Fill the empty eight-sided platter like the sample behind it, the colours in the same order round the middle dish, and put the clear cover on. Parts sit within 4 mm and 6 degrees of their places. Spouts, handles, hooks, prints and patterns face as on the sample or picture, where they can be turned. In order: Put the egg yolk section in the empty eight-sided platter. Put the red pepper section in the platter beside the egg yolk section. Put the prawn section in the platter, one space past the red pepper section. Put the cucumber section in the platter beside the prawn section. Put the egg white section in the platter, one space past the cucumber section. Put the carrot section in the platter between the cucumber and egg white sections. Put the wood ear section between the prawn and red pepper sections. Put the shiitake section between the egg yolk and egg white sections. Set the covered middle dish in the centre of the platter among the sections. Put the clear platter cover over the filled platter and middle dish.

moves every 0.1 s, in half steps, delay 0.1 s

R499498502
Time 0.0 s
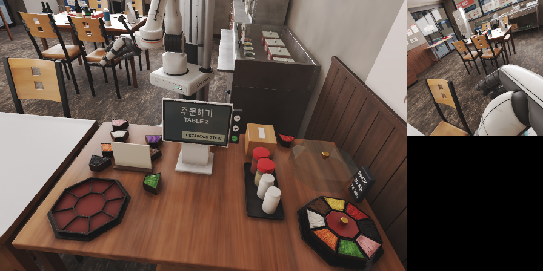C537 R393599531418557492489498599136t521485675i530648677m506649678r482650673l460647646e461518593

hold
Ri501500500m501500500r500485502l500497502
R500500503i503500500m502500500r501441491l502469509
Rm503500500r502416458l509424494
Ri503501500r503429424l511413454
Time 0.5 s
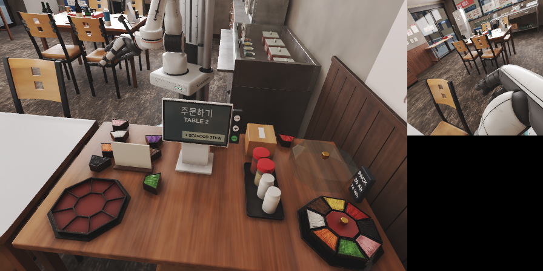C537 R393599531418557492489498599136t521485675i532648677m507649678r483609671l461627653e461518593

Rr501467433l506445432
Rr501494464l502484451
Rl499502479
Ri500499500r501500498l501501494
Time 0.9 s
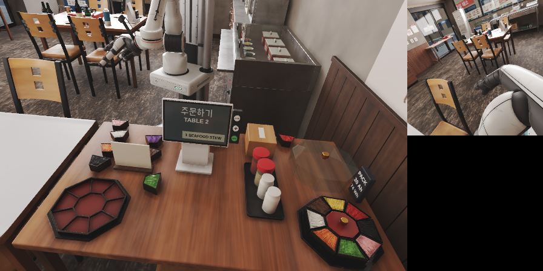C537 R393599531418557492489498599136t521484675i534648677m509649678r485557595l469554590e461518593

R503502500500496500500t500506502i500494501m500494500l501501495
R510504497500492497500t500511502i500489501m500488500
R522510494500484493500t500511501i500493499m500488500
R536516492501474488500t500511500i500496498m500488500
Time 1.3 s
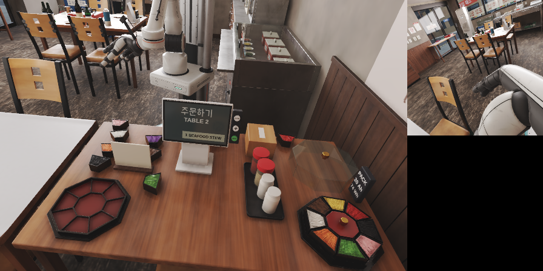C537 R395600530420559487482498598121t522494677i534635679m509639678r486557594l470555585e462517595

R544520488502468487500t500509499i500494498m500488500
R545522486504466485500t500511500i500489500m500488500
R544524485505464486500t500512500i500488500m500489500
R545524484505464486500t500505500i500494500m500495500
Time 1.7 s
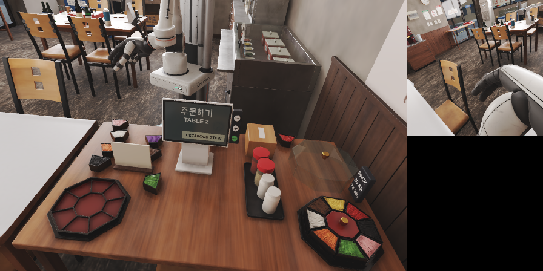C537 R405606525432567470458498591096t522507677i533625678m509624678r486557594l470555585e464515604

R546524485506464485500t500504500i500495500m500496500
R545522484508464486500t500499500i500499500m500499500
R543522482510464487500t500506500i500497500m500496500r500500498l500500499
R543524482510464487500t500502500i500499500m500499500r500500499l501500500
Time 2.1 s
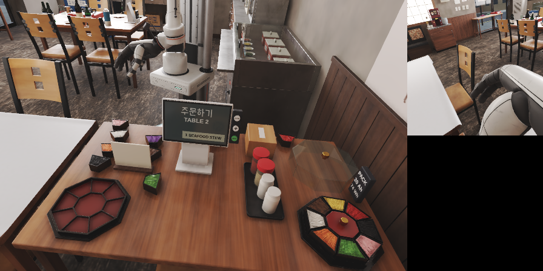C537 R416612520448574458435498576089t522511677i533621678m509620678r486557594l470555584e464514611

R543524482510462487500t500504500i500497500m500497500
R543524482511464488500t499500500i501500500m500501500r500500501
R544524481510464490500i500501500
R546524479510464490500t500499500i500501500
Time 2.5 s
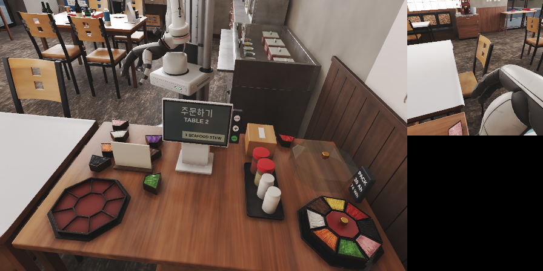C537 R425617516464581453419498558084t521513677i534619678m509619678r486557594l470555584e464514616

R544524481512464491500
R543524480513464492500
R543524480515464494500
R544524478514464495500
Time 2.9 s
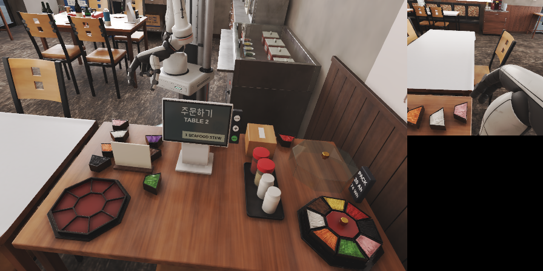C537 R436623511481587454406498534086t521513677i534620678m509620678r486557594l470555584e463514618

R544524478512464494500
R544524478514464495500
R545524476514464498500
R546524475514462498500
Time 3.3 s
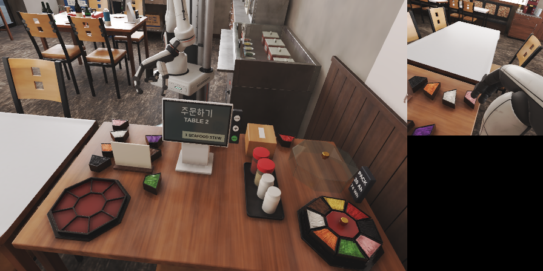C537 R448630506497592461400498505086t521513677i534620678m509620678r486557594l470555584e464514616

R545524476514462498500
R544524478513464500500
R545526476512466501500
R546526475513464502500
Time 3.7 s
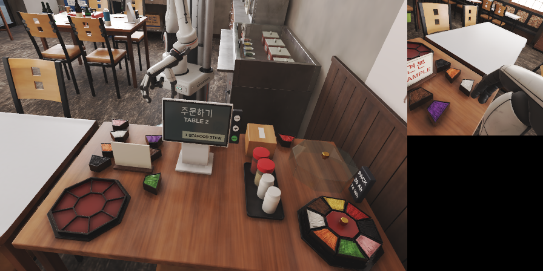C537 R458635502505595470402499480086t521513677i534620678m509620678r486557594l470555584e465514612

R546526475513464502500
R546524475512464504500
R548524476512464504500
R548524476511464506500
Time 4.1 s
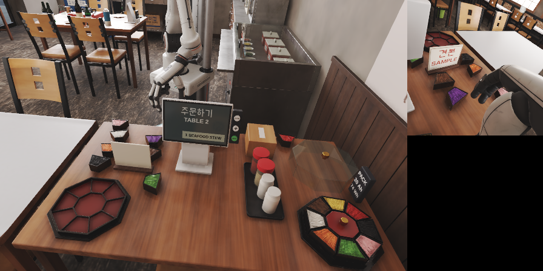C537 R470642496508598484412500452086t521513677i534620678m509620678r486557594l470555584e468515603

R548526476511464506500
R548526476510464507500
R550526477510466507500
R550524477508466509500
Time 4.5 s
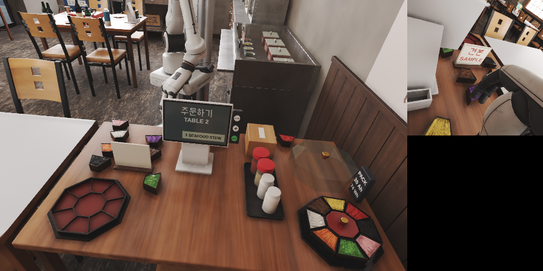C537 R479647492506600494427500432086t521513677i534620678m509620678r486557594l470555584e470517597

R543528480507468508500
R536532485505474506500
R523530490502482504500
R511522496500492500500
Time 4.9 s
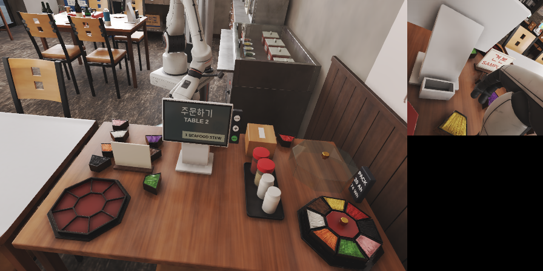C537 R489655487499600501444500417086t521513677i534620678m509620678r486557594l470555584e475520587

R503512500
hold
R498500503500500500500
hold
Rm500499500
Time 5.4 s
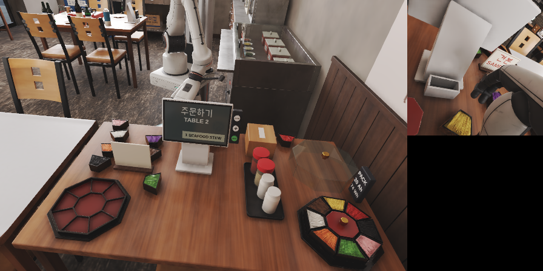C537 R489657487500600501445500417086t521513677i534620678m509620678r486557594l470555584e476521586

R499502502t500505500i500495500m500495500
R498510503
R498526506i500495500m500495500
R497540508t500504500i500495500m500495500
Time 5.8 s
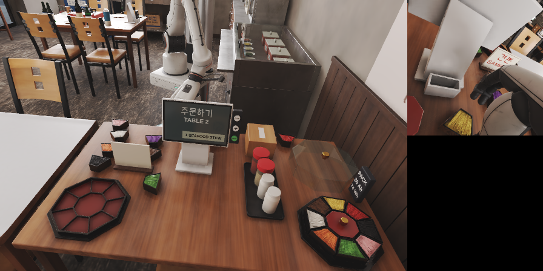C537 R489658488500600501445500417077t522517677i534616678m509616678r486557594l470555584e476521585

R498546506t500504500i500495500m500495500
R498544503t500504500i500495500m500495500
R499534502t500504500i500495500m500495500
R499522502t500504500i500495500m500495500
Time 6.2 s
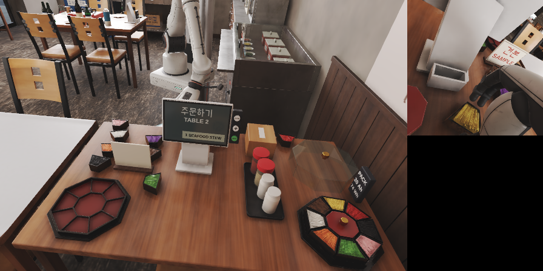C537 R489668488500600501445501417067t522521677i534610678m508610678r486557594l470555584e478524579

R499510502t500504500i500495500m500495500
Rt500504500i500495500m501495500
Rt500504500i500495500m501495500
Rt500505500i500495500m500495500
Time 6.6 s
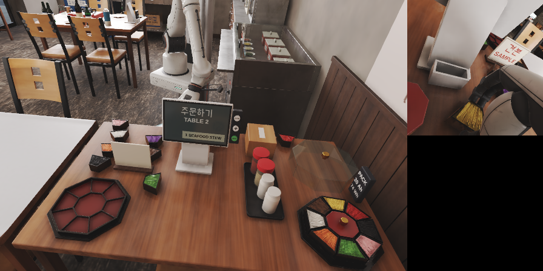C537 R489670488500600500445500417055t522526677i534603678m509603678r486557594l470555584e479525577

Rt499505500i500495500m500495500
Rt500502500i500499500m500499500
Rt500509498i500497499m500496498r500501498l500500498
Rt501517497i499494498m499493497r500500496l500500496
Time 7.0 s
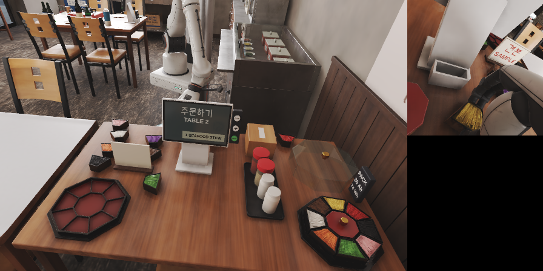C537 R489670488500600500445500417053t521527677i534601678m509601678r486557594l470555584e479525577

Rt501520496i499491498m499491497r500500496l501500496
Rr500500496l501501496
R498496503t501519496i499490498m500490497r500500496l501501496
Rr500500496
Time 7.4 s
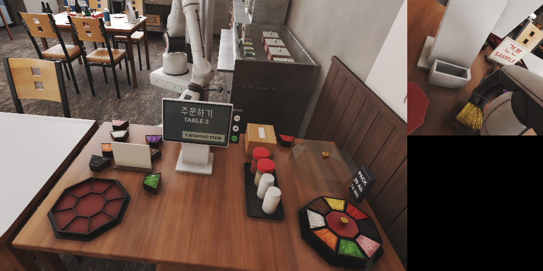C537 R489670488500600500445500417050t521529676i534601678m509601678r486557588l470556579e479525577

Rr500501496l500501497
Rr500501496l500501497
R500496500
R500486500r499501496l500501497
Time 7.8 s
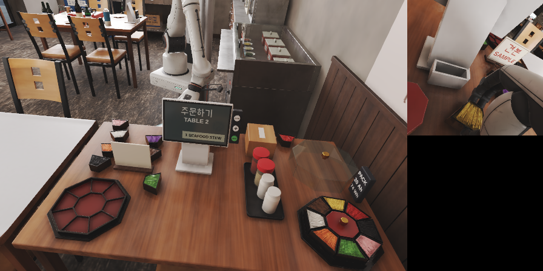C537 R488670488500600500445500417050t521529676i534601678m509601678r486557583l470557575e479525577

R499472502
R499452502
R494436501r500502499l500501499
R482432497
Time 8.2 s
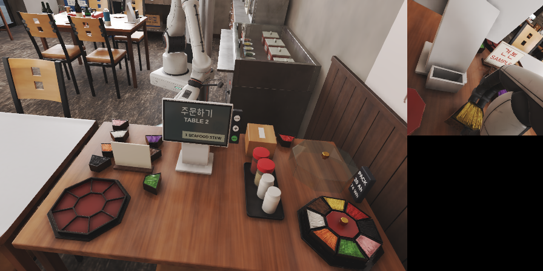C537 R488661488500600500445500417050t521529676i534601678m509601678r486558581l469559573e477521584

R466438492500496500500
R438450483500492500500r499502499
R415460476500492500500
R404466468500490500500
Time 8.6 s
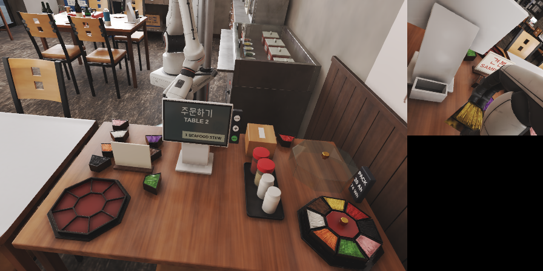C537 R476650485500600501449501414050t521529676i534601678m509601678r485561580l469559572e470518591

R402468464500490500500
R401466458499490502500
R405466456499488502500
R408464449499488502500
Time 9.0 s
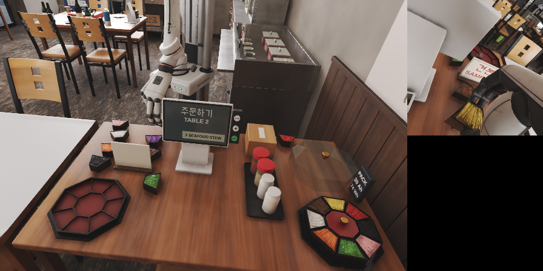C537 R458644477500600501455501411050t521529676i534601678m509601678r485561580l469559572e465518591

R411464446497490500500
R414464438499488502500
R419464434498488503500
R424466431498488503500
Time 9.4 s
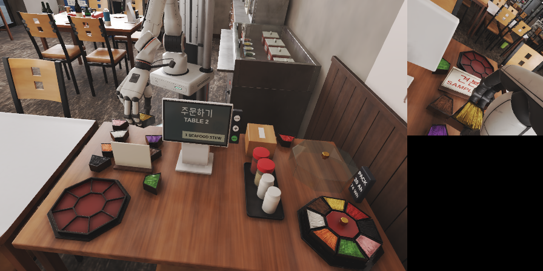C537 R439637464501600502464502407050t521529676i534601678m509601678r485561580l469559572e460520585

R428466426499488502500
R433472420499488502500
R440480417497488500500
R448490413497488500500
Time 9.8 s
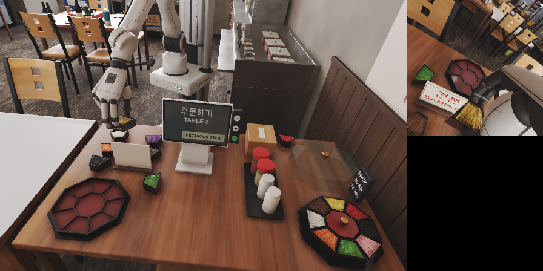C537 R424631447500600502473502404050t521529676i534601678m509601678r485561580l469559572e453526573

R452496407496488502500
R459504404498488503500
R465514406497490500500
R472534414497490500500
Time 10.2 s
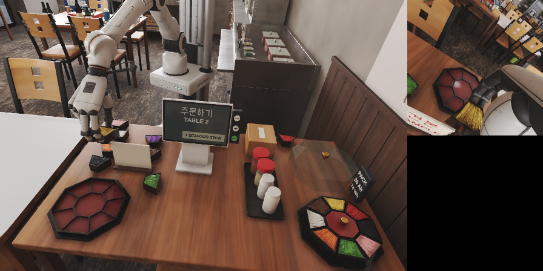C537 R414631424500600502483502402050t521529676i534601678m509601678r485561580l469559572e444545552

R478556426496492502500t502519497
R486578439496494502500
R491590448497496500500
R496594459497496500500
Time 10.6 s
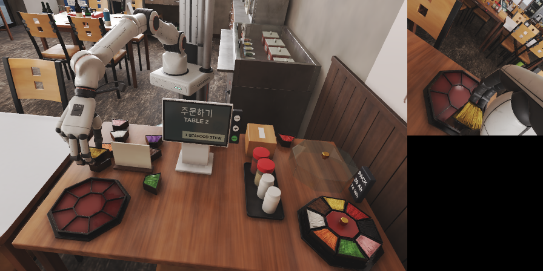C537 R410644411500600503488502401050t522529676i534601678m509601678r485561580l469559572e440562542

R497586468
R500560480497498500500
R502534491
R502512497
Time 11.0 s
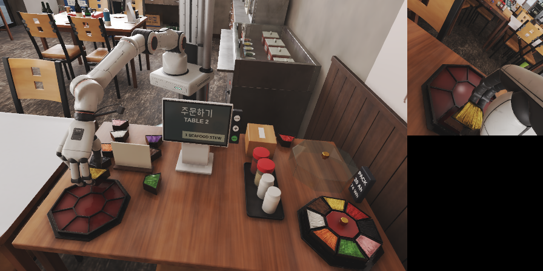C537 R408660404500600502490502401050t522529677i534601678m509601678r485561580l469559572e438582534

R502502501497500500500
hold
R500498503
hold
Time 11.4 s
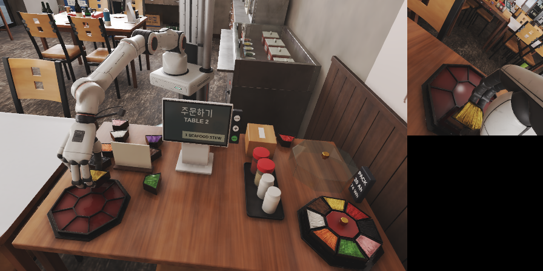C537 R409661404500600501490501401050t522529677i534601678m509600678r485561580l469559572e438582534

R505502504
R506506505500498500500
R506514505
R505522504
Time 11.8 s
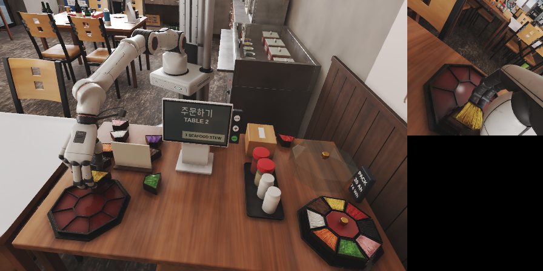C537 R410662404500600501491501400050t522529677i534601678m509601678r485561580l469559572e438581534

R503522502
R500518503
R499512504
R499506504
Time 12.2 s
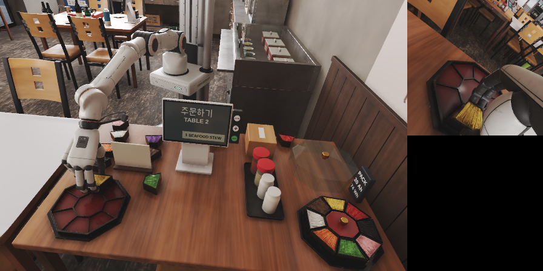C537 R410667404500600501491501400050t522529677i534601678m509601678r485561580l469559572e438583534

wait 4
Rt501513498i499493499m500493498
Rt500504500i500498500m500498500
R499494504t500499500i500501500m500501500
R499490504t500499500i500501500m500501500
